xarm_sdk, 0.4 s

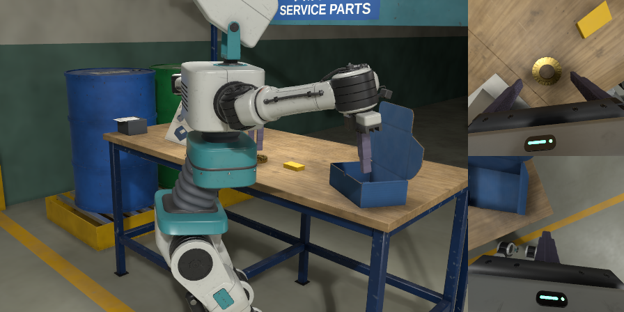R 414 -215 163, 17 1 -99, 2 -100 0, 0. L 274 473 73, 0 0 -100, 0 -100 0, 128. Base. Camera -214 -1389 542, 20 94 -26, 98 -21 1
right.set_servo_cartesian([414.5, -215.4, 162.9, -179.8, -9.9, 1.1])
right.set_gripper_position(0)
left.set_servo_cartesian([274.2, 473.3, 73.3, -179.8, 0.2, -0.1])
left.set_gripper_position(850)
base.move(0.0, 0.0, 0.0)

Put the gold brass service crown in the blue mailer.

right.set_servo_cartesian([414.7, -215.2, 162.5, -179.8, -9.9, 1.1])
right.set_gripper_position(20)
left.set_servo_cartesian([274.3, 471.4, 20.2, -179.8, 0.2, 0.0])
left.set_gripper_position(764)
